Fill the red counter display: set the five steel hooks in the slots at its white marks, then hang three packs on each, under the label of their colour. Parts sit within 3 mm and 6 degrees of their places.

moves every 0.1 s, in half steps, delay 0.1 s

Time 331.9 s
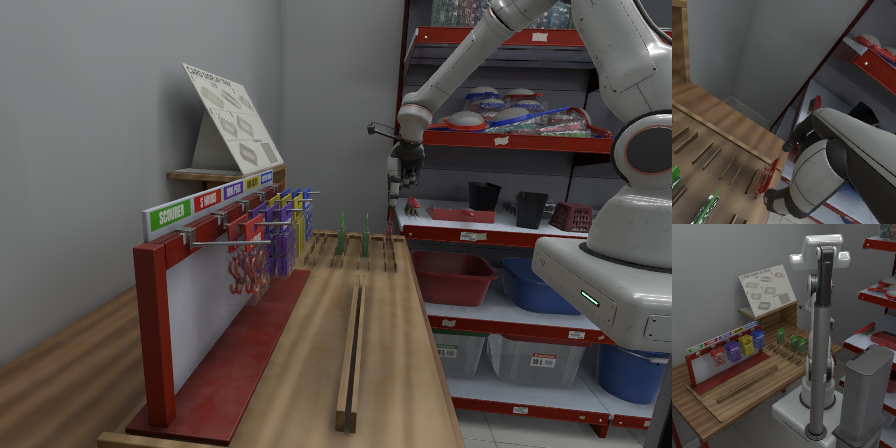C514 R548552534493600500510500599049t521518677i522615678m509562606r486557594l470555584e605429434

R502506496500498500500
R502518496
R502530496
R500534497
R500526497503498500500
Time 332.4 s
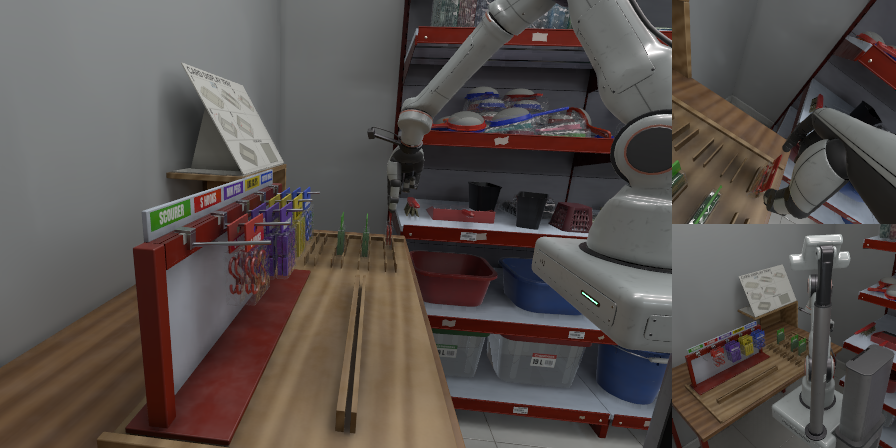C514 R548558534493600500509501600049t521518677i522615678m509562606r486557594l470555584e604431436

R501518499
R501508499
hold
hold
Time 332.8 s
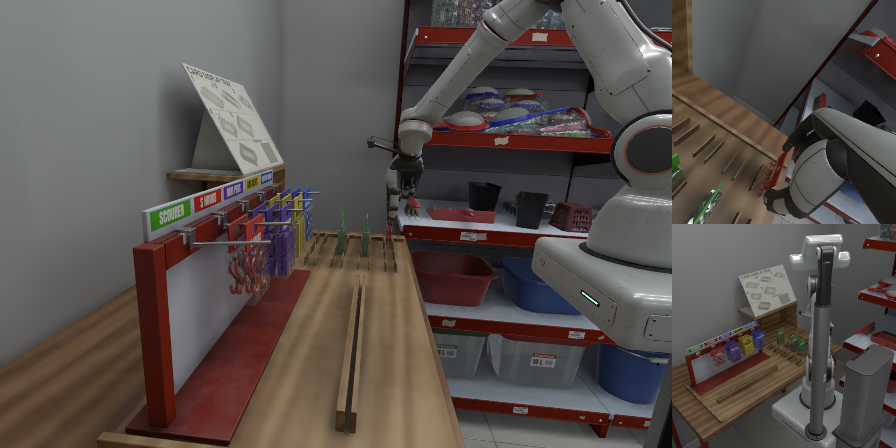C514 R548561534493600501508500600049t521518677i522615678m509562606r486557594l470555584e603432437

Rt500503500i500497500
Rt500505500i500495500
Rt500505500
Rt500505500i500495500
Rt500501500i500498500
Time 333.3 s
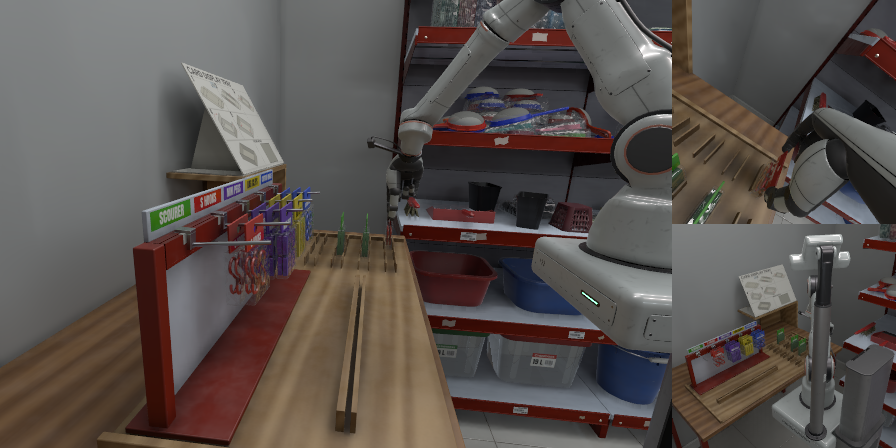C514 R548561534493600501508500600043t521522677i521611678m509562606r486557594l470555584e603432437

Rt500505499i500495499m500500498r500500498l500500499
Rt501509499i501491499m500499495r500500496l501500496
Rt501510499i501490499r500500496
Rt501511499i501489499m500500495r500500496l501501496
Rm500500495r500500496l501501496
R501496499t500511499r500500496
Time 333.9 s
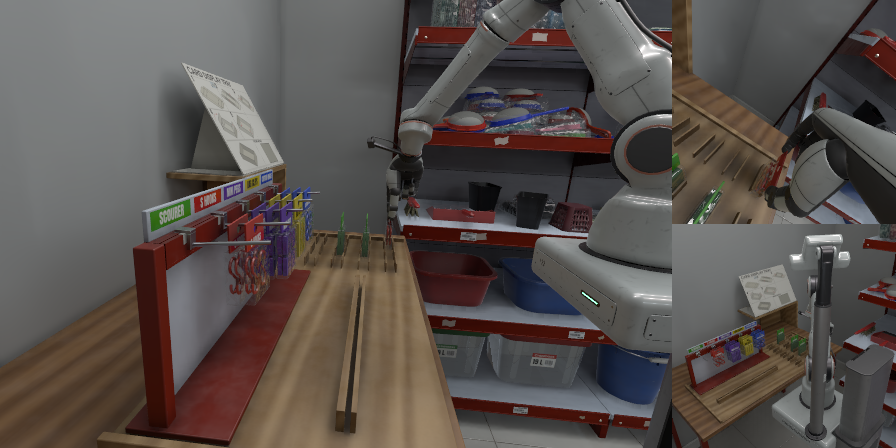C514 R548561534493600501508500600041t522523677i522609678m509561600r486557589l470556580e603432437

R501488499m500500496r500501496l500501497
R500478497m500500496r499501496l500501497
R499464490
R495454480m500500496r499501496l500501497
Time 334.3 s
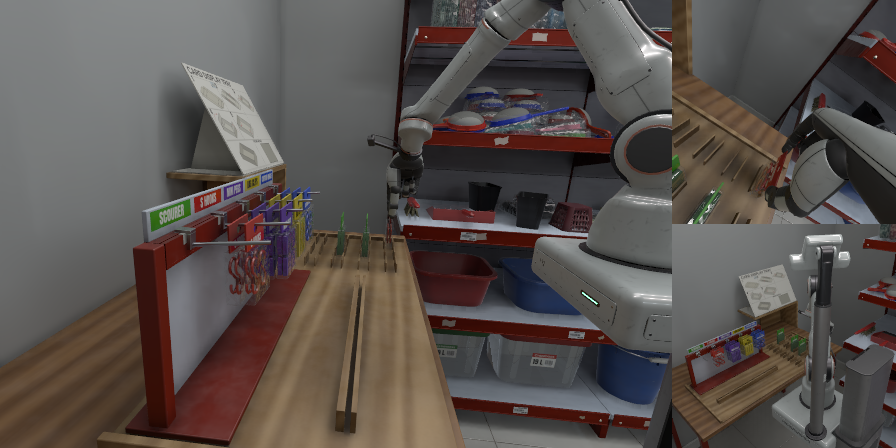C514 R547558534493600501508500600041t521523677i522609678m509561594r486558584l470558576e604430435

R490454456
R480460429m500501497r500502498l500501498
R473468404
R469474391m500502498r500502499l500501499
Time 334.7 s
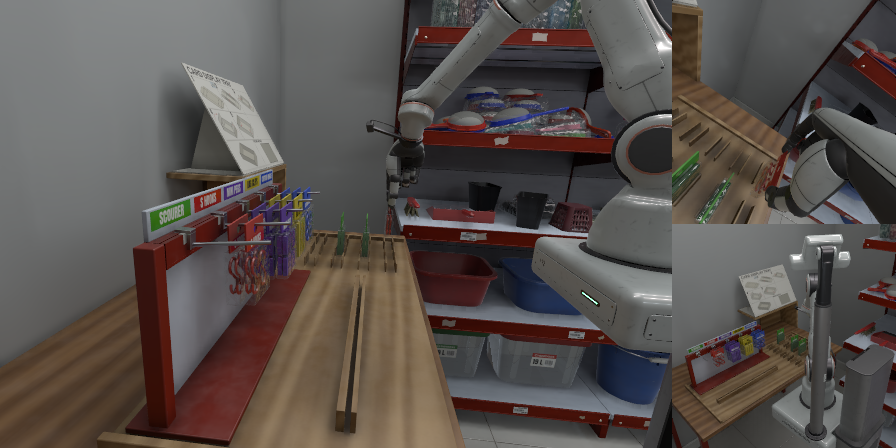C514 R544549522493600502508499600041t521523677i522609678m509562590r486559581l469559573e608425424

R467478385
R467482382r499502499
R467484382
R465486381496500498500
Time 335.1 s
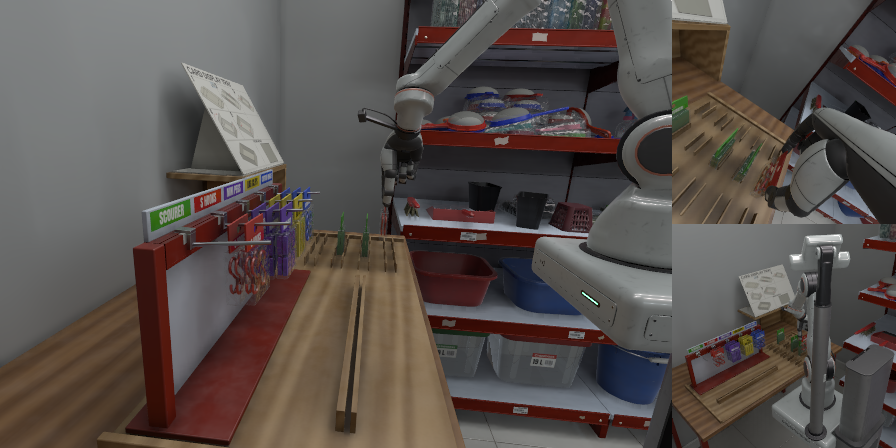C514 R537544497493600503509498600042t521523677i522609678m509564589r486561580l469560572e612421412

R465486381
R467486385
R467488385
R464488385497500500500
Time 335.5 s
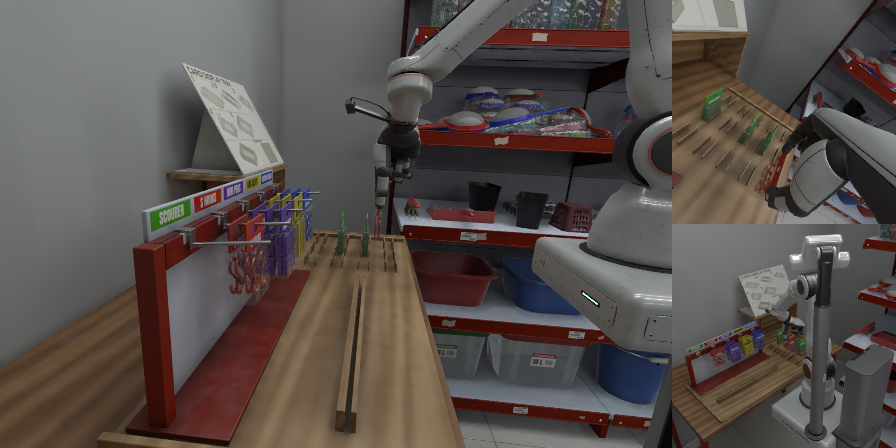C514 R529541471493600502509498600042t521523677i522609678m509564589r485561580l469560572e614419405

R462488383
R464488382
R465490383
R464490385
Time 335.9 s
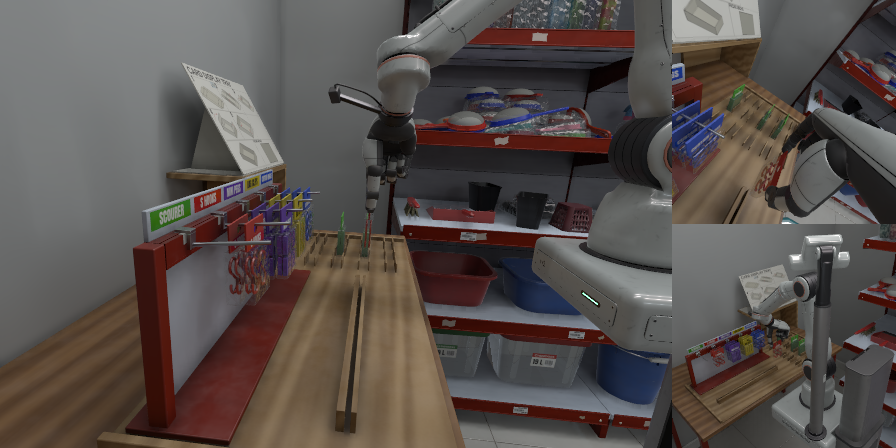C514 R521538445493600503510498600042t521523677i522609678m509564589r485561580l469560572e612419400

R462490386
R462490383
R462490383
R461490385
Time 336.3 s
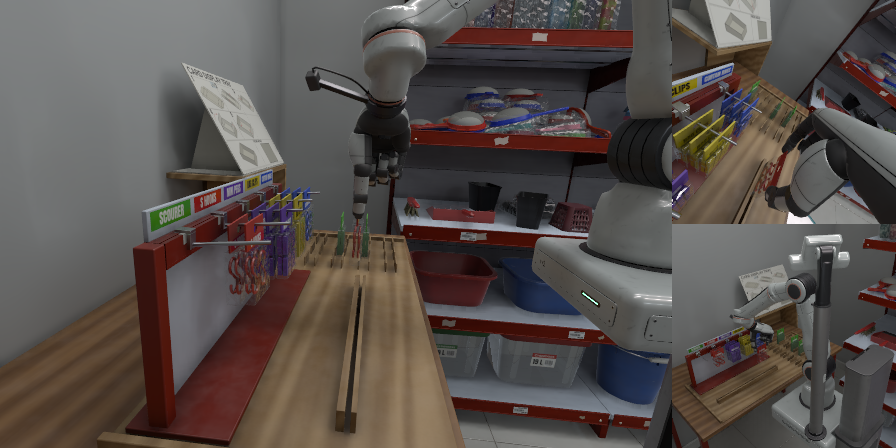C514 R513536420493600503510498600042t521523677i522609678m509564589r485561580l469560572e606421394

R458490384497500500500
R457490386
R457490389
R453490394
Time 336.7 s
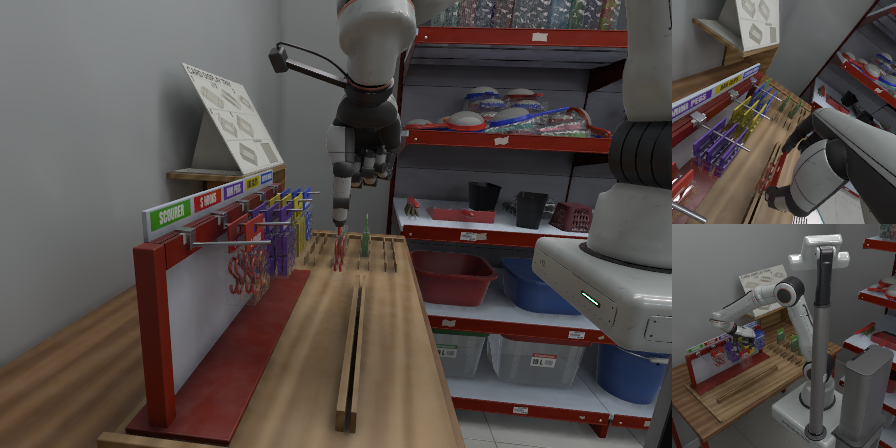C514 R504533395493600503510498599042t521523677i522609678m509564589r485561580l469560572e596426386

R452494414
R455496438
R465496467
R477498489
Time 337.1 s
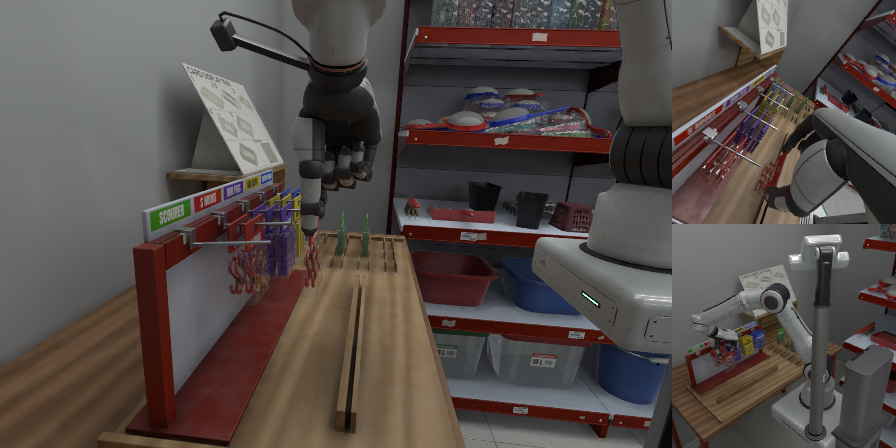C514 R494532377494600502510498599042t521523677i522609678m509564589r485561580l469560572e587432379

R489498499
hold
hold
hold
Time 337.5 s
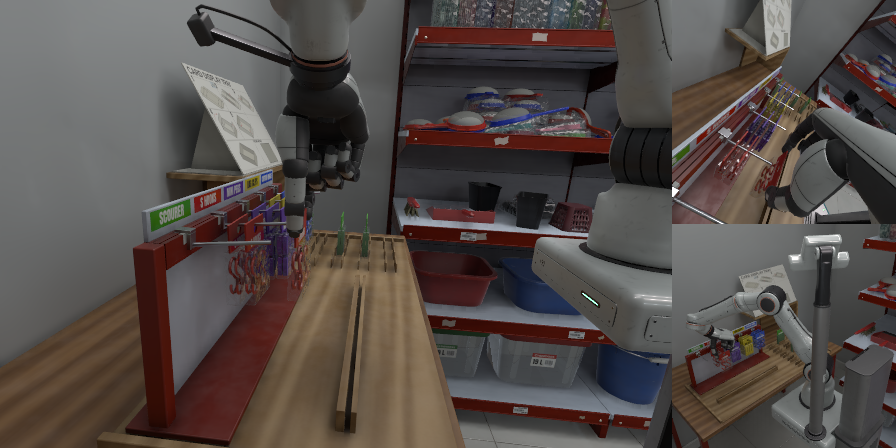C514 R491532376494600501510499600042t521523677i522609678m509564589r485561580l469560572e586433379

hold
hold
R504498504
hold
hold
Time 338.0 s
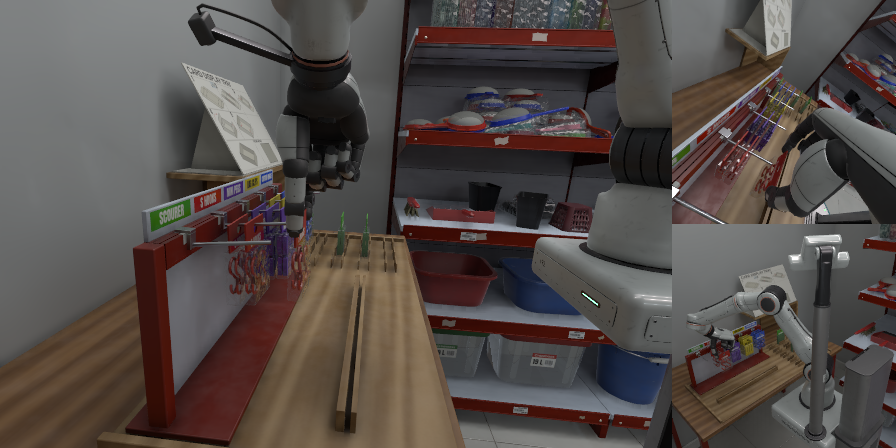C514 R491532377493600501509500600042t521523677i522609678m509564589r485561580l469560572e587432379

R503498503
hold
hold
R497498503
R490500504
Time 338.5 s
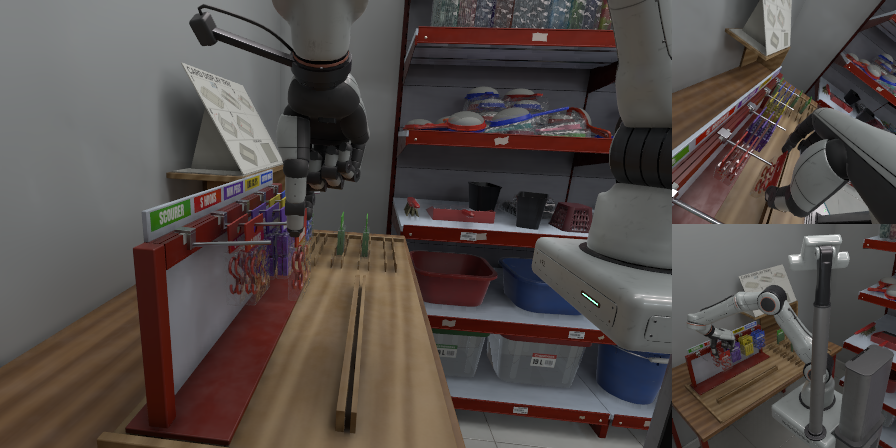C514 R491532377493600501510500600042t521523677i522609678m509564589r485561580l469560572e586433379

R483502505500498500500
R477500504
R471500504
R467502505
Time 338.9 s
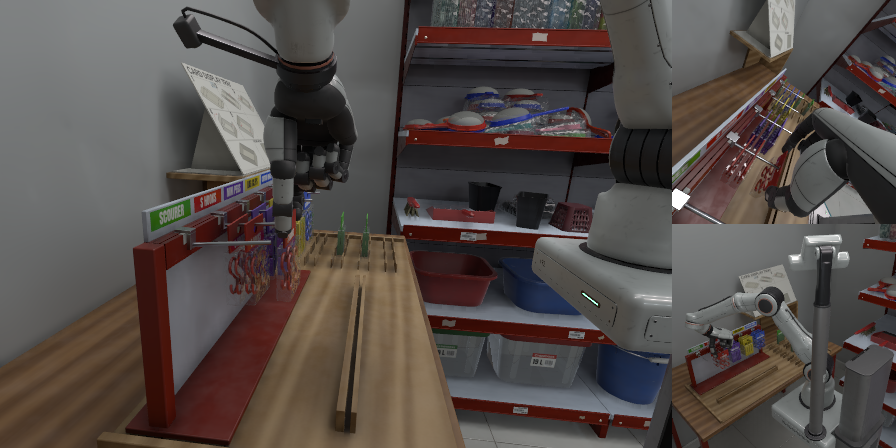C514 R485533377494600501509499600042t521523677i522609678m509564589r485561580l469560572e582436378

R471506504
R480506505
R490504504
R497502503
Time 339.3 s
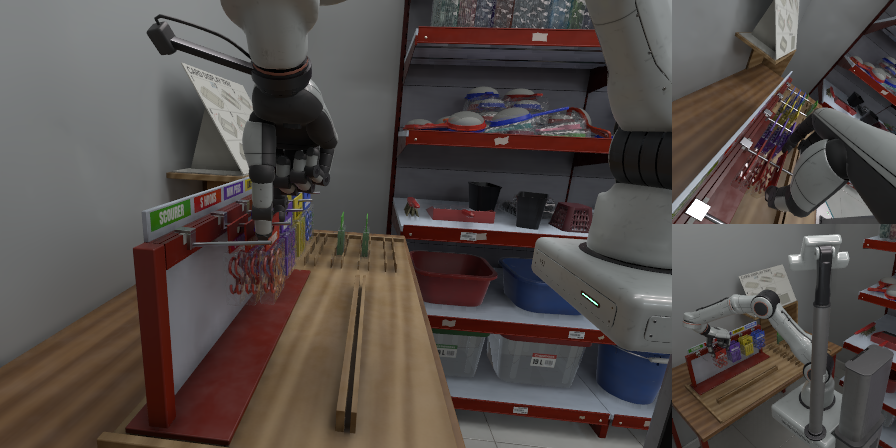C514 R480534378494600501509499600042t521523677i522609678m509564589r485561580l469560572e578439378

hold
hold
hold
hold
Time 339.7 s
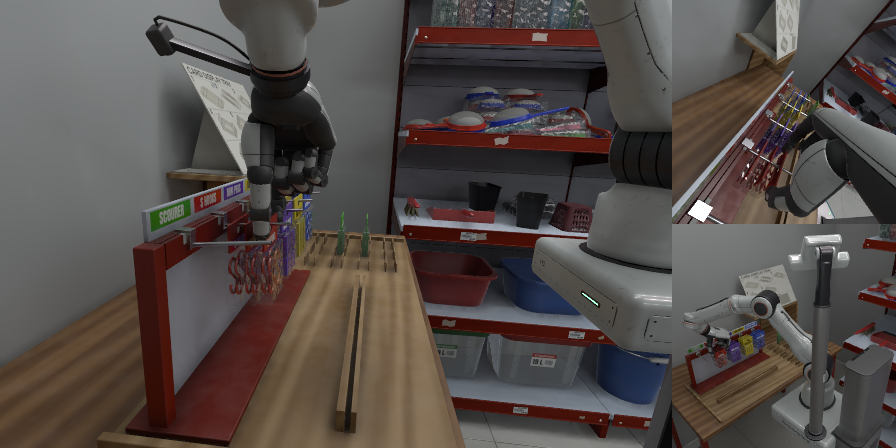C514 R480534378493600501509499600042t521523677i522609678m509564589r485561580l469560572e578439378

Rt501509499i500492499
Rt500503500i500497500
Rt500499500i500501500
hold
Rt500498500i500502500
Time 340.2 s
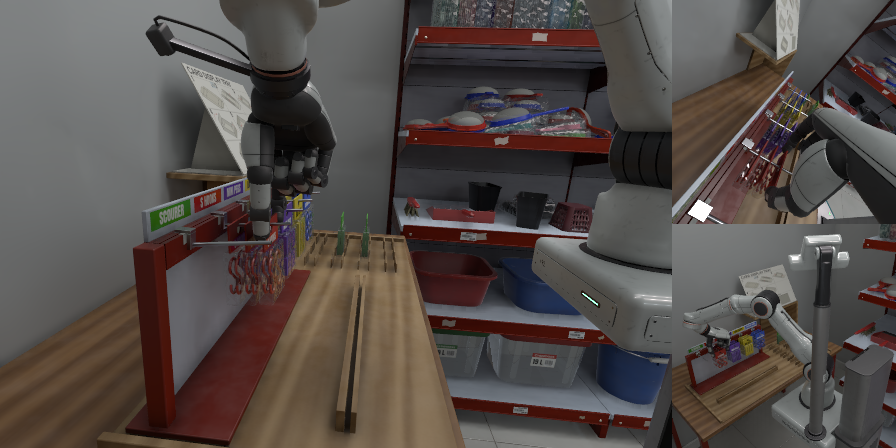C514 R480534378493600501509499600044t521522677i521611678m509564589r485561580l469560572e578439378

Rt500498500i500502500
Rt500496500i500504500
Ri500502500m500499503r500499502l500499502
Rt500498500m500499508r500500505l500500504
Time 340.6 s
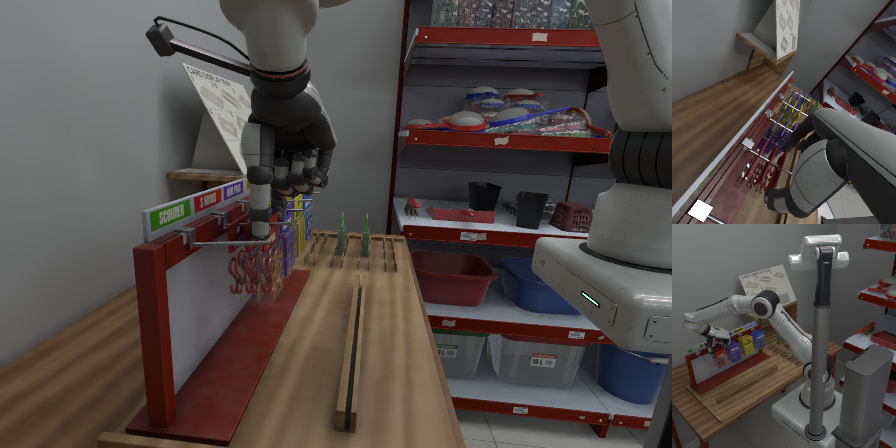C514 R480535378493600501509499600049t521519677i521614678m509564589r485561580l469560572e578439378

Rt500501500m500497510r500498505l500498505
Rt500501500m500499510r501495506l502497508
R501492501m500500508r501497506
R503484503m500501506r500498505l501500504
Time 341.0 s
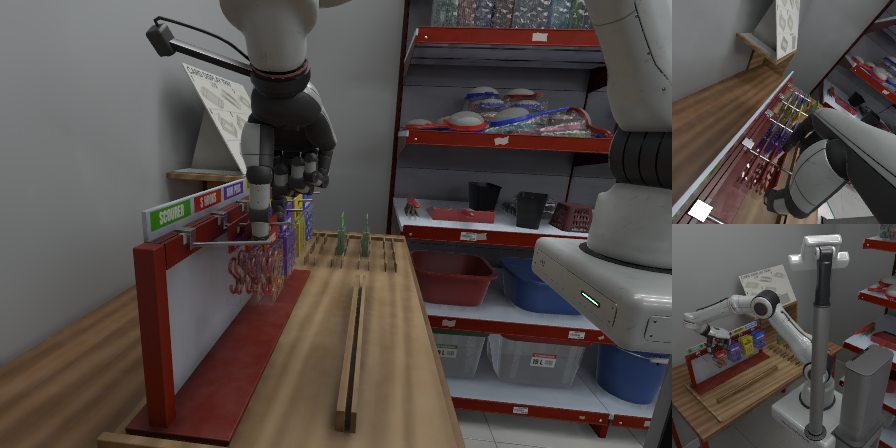C514 R480534378493600501509499600048t521519677i521614678m509561602r486556588l470556581e578439378

R504470507l500500503
R505458517r500500503
R506452543r500500503
R508456568500500503500l501499501
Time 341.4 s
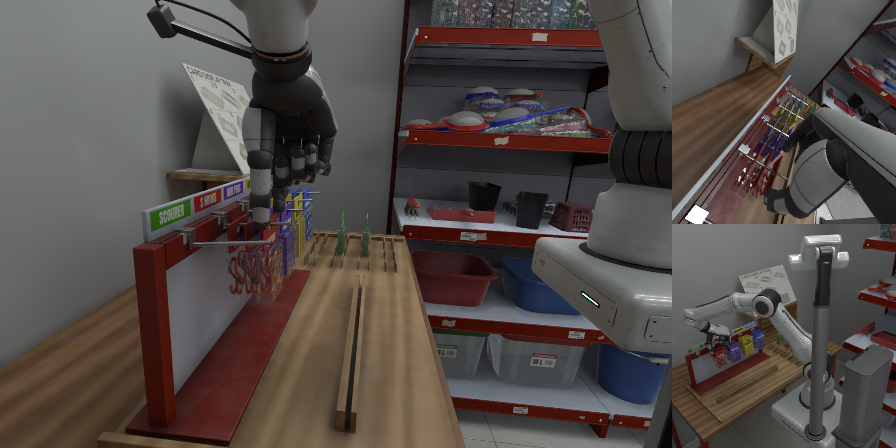C514 R481527380493600501508499600048t521519677i521614678m509562605r486556592l469556584e581436380

R508460592r500501502
R508466605500502503500
R508474614500502503500
R507482612
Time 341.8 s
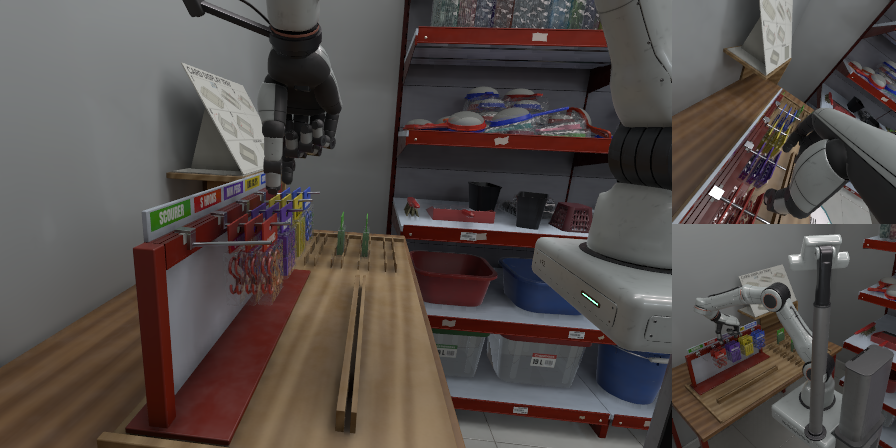C514 R482520401491600500509500600048t521519677i521614678m509562605r486557594l470555584e587430390

R505490614503500503500
R505494616
R504498612501500504500
R501504615
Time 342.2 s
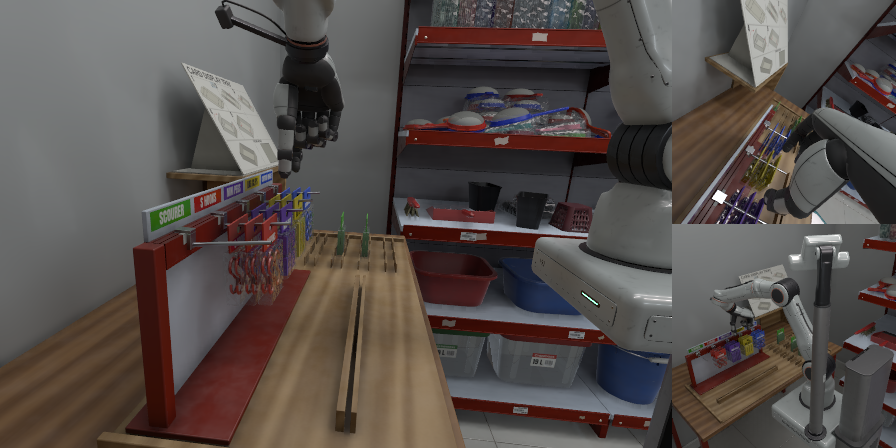C514 R482518426490599500508500600048t521519677i521614678m509562605r486557594l470555584e590428398

R499510613503502503500
R498512612
R498516615501500504500
R497522613503500506500
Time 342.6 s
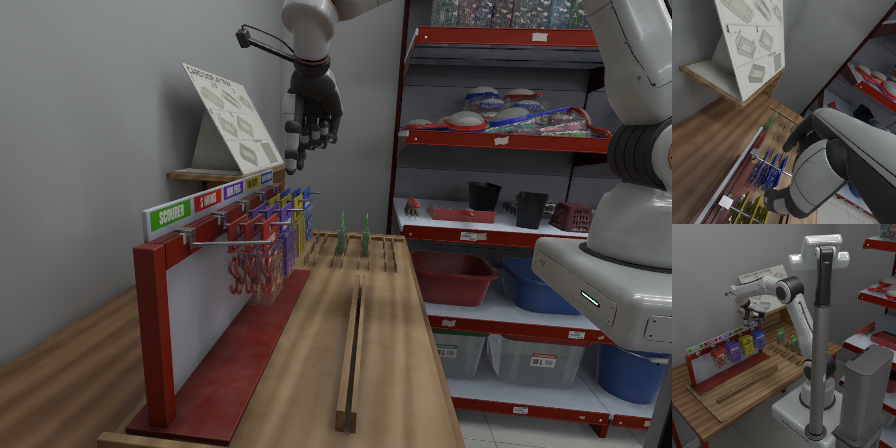C514 R481521452488599500509501600048t521519677i521614678m509562605r486557594l470555584e589429406

R495526609
R493530609501502504500
R491532610503502506500
R491536607
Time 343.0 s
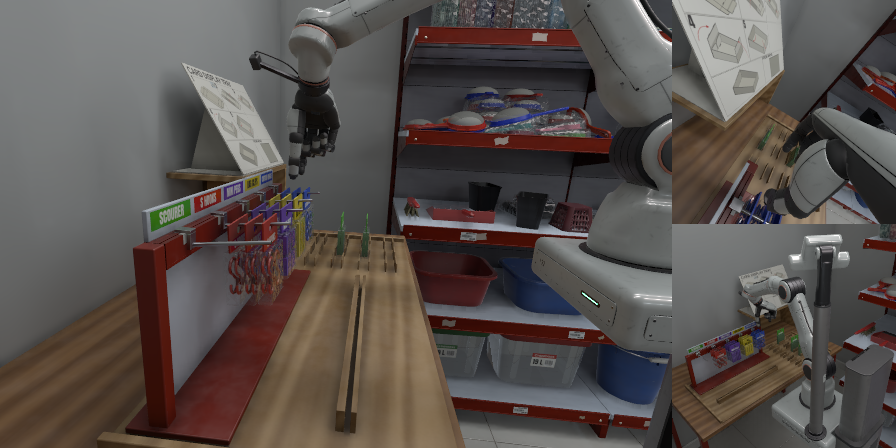C514 R479527479485599500509501600048t521519677i521614678m509562605r486557594l470555584e584434415

R491544604503500506500
R489548601
R488550597
R486556593504500504500
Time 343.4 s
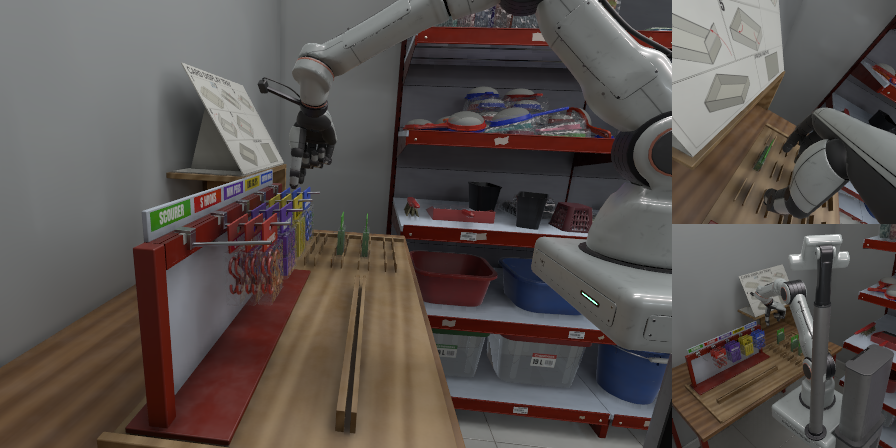C514 R477536499484599500509501600048t521519677i521614678m509562605r486557594l470555584e577442426

R487560579503502506500
R491556559
R495542534504500504500
R498528515
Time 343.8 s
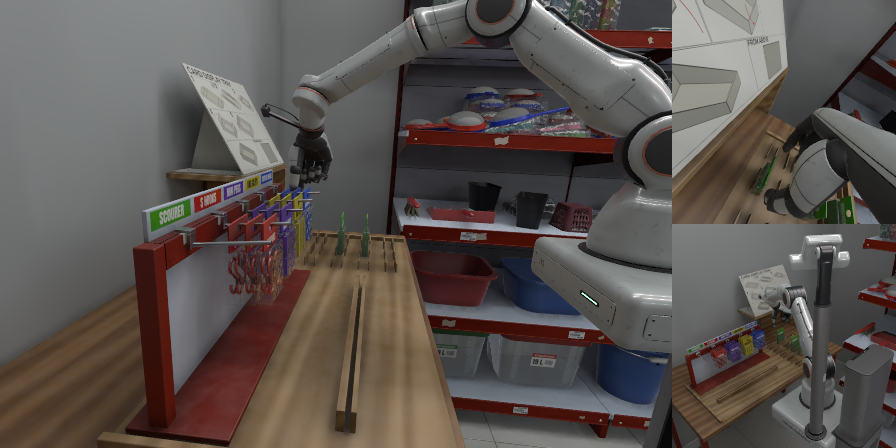C514 R474550516482598501509501600048t521519677i521614678m509562605r486557594l470555584e572452434

R499512501
hold
hold
hold
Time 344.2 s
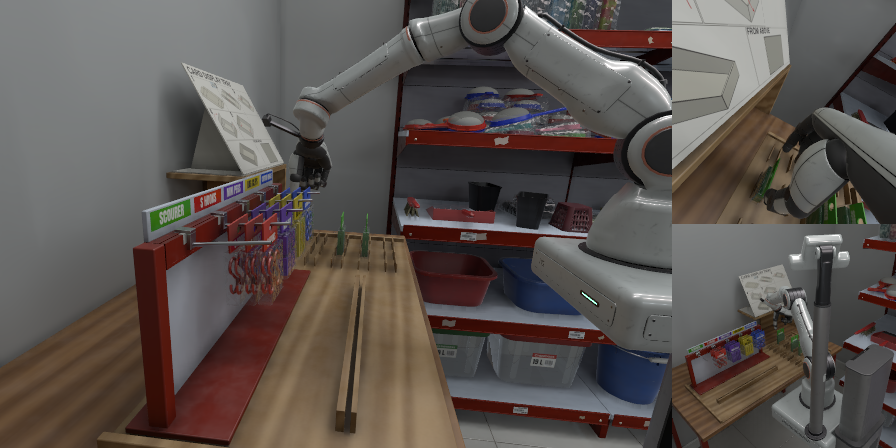C514 R474551517481598502509500600048t521519677i521614678m509562605r486557594l470555584e571452434

hold
hold
R502498496
R500498494
hold
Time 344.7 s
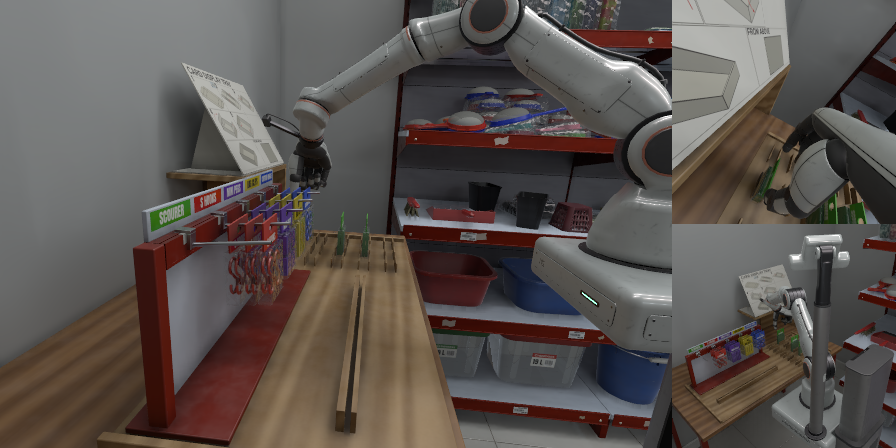C514 R474551516481598502509500600048t521519677i521614678m509562605r486557594l470555584e571452434

R501496499
hold
R501498499
R501506499
R500516497
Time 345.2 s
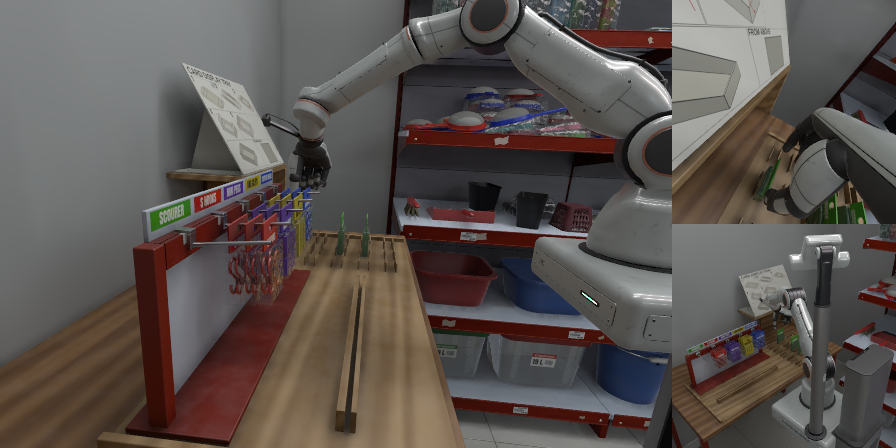C514 R474552516481598502509500600048t521519677i521614678m509562605r486557594l470555584e571453434

R500528497
R500534497
R503530497
R503518497
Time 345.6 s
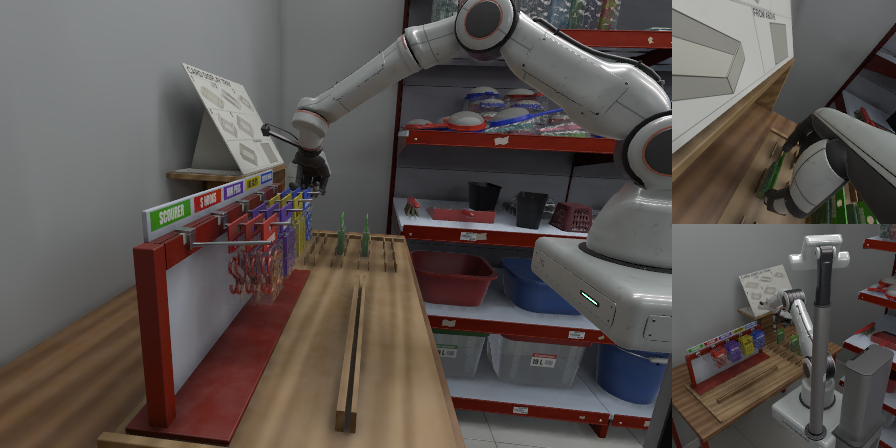C514 R473559516481598502509500600048t521519677i521614678m509562605r486557594l470555584e569455435

R501508499500498500500
hold
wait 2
Rt500505500i500495500
hold
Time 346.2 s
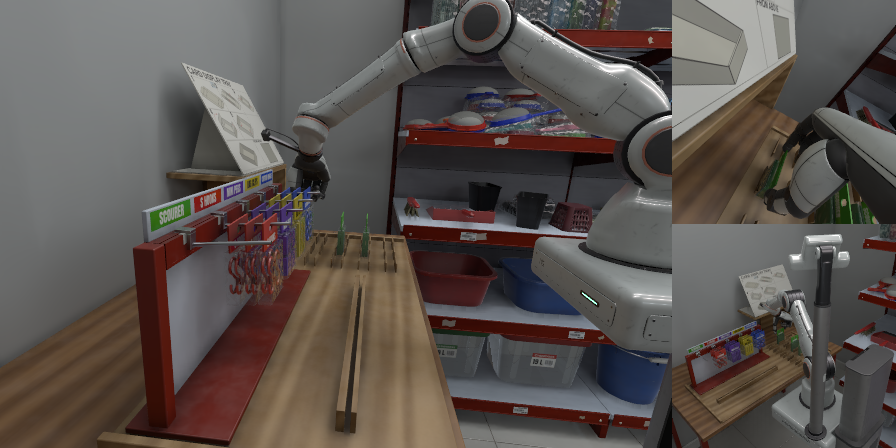C514 R473560516481598502508500600048t521519677i521614678m509562605r486557594l470555584e569456435

Rt500505500i500495500
Rt500501500i500499500
Rt501504500i501495500m500500499r500500498l500500499
Rt501508499i501492499m500499495r500500496l500500496
Rt501510499i501490499r500500496l501501496
Rm500500495r500500496l501501496
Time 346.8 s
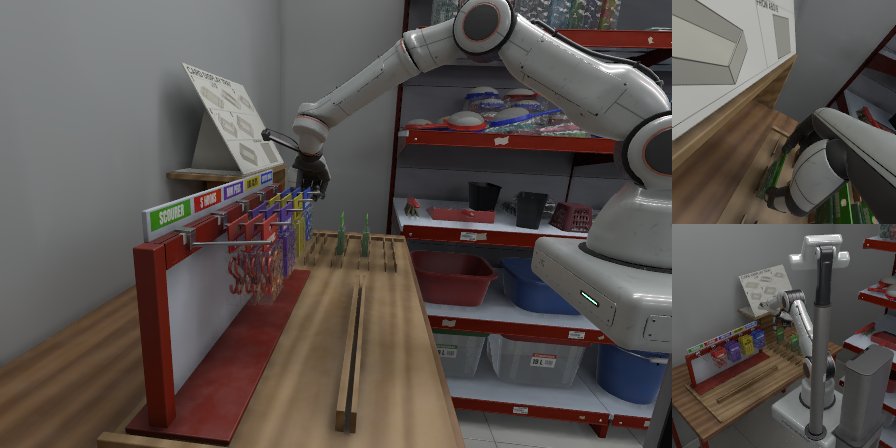C514 R473560516481598502508500600042t522522677i522609678m509561602r486557591l470555582e569456435

R501494499t500511499i501489499m500500495r500500496l501501496
R501484499r500500496
R506470497m500500496r500501496l500501497
R510458493m500500496r499501496l500501497
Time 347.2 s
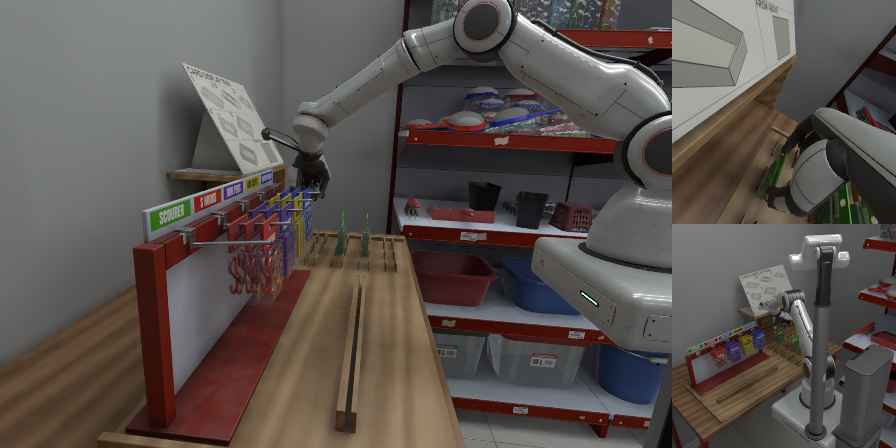C514 R474557516481598502508500600041t521522677i522609678m509561596r486557586l470557577e570454434

R524452481
R545456463m500500496r499501496l500501497
R561462442
R572468425m500501497l500501498
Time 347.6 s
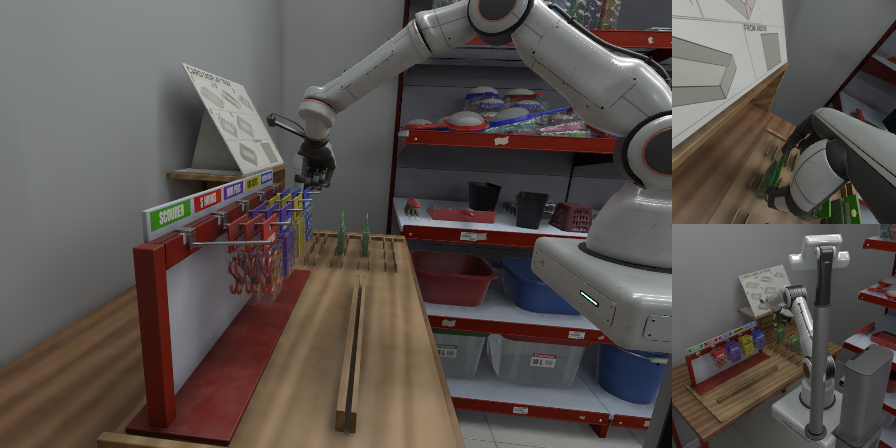C514 R482548508480598502508500600041t521522677i522609678m509561591r486558581l469558574e578442428

R576474411m500502498r500502498l500501499
R572478403
R564480397
R557482393497502497500
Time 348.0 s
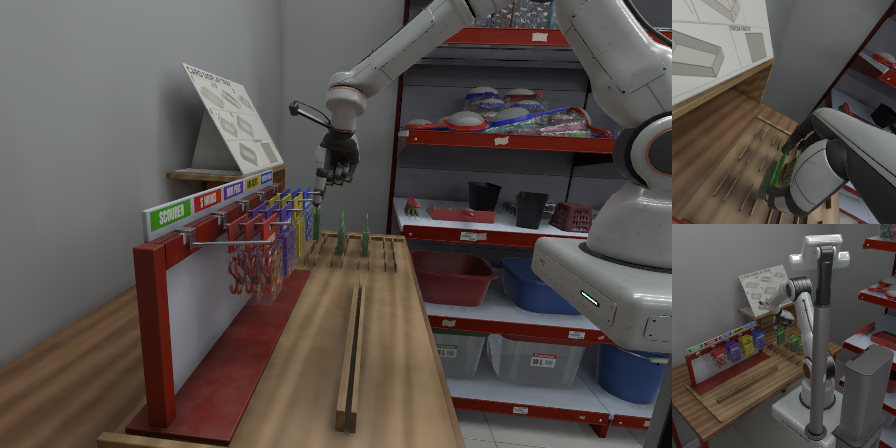C514 R496544491480598503508499600042t521522677i522609678m509563589r486560580l469559573e593429417

R550484388
R543486386
R537486386
R530486384
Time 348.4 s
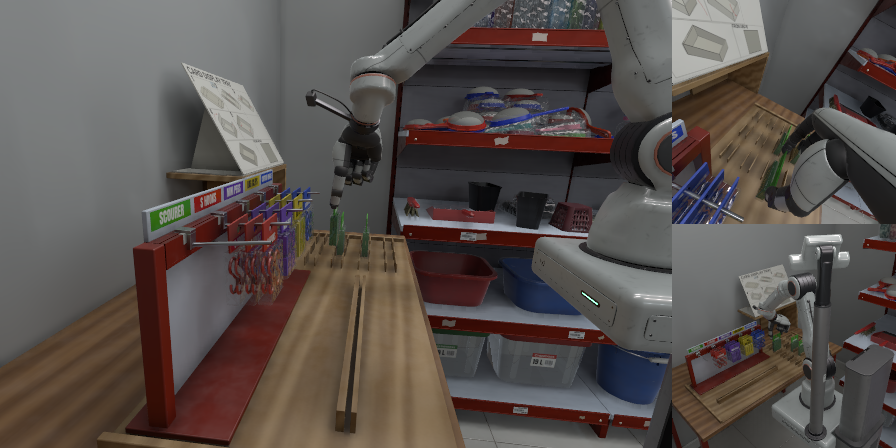C514 R506541466480598503510499600042t521522677i522609678m509563589r486560580l469559573e604422406

R522488381
R518488379
R512488379
R507490379
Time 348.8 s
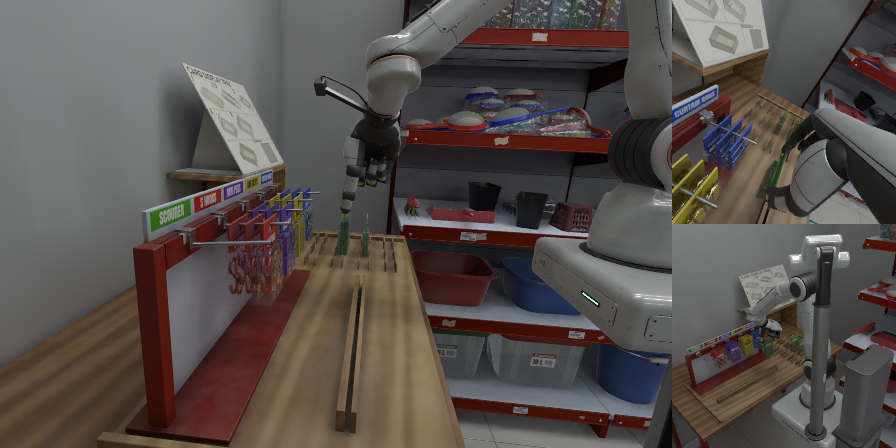C514 R511538440480598503510499600042t521522677i522609678m509563589r486560580l469559573e611420399

R501492378
R495490378
R491492379
R487492380
